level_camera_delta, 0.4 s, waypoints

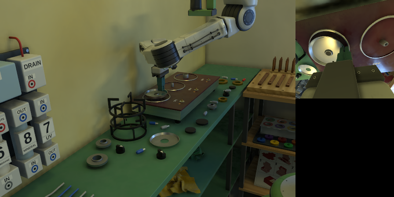R 41 540 1514, 0 100 0, 52 0 85, 4. Base. Camera 658, -2 37 93, 100 6 0

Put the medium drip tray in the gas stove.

R500515499500500500496 B500500500
